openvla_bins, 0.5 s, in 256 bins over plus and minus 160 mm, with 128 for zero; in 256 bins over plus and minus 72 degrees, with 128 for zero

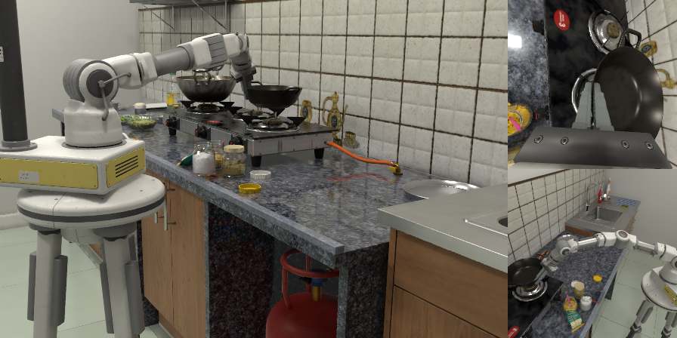R -21 -266 2075, 13 60 79, 86 -47 22, 4. Camera 1276, 1 -97 -23

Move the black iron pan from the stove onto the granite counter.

128 122 127 128 128 128 0
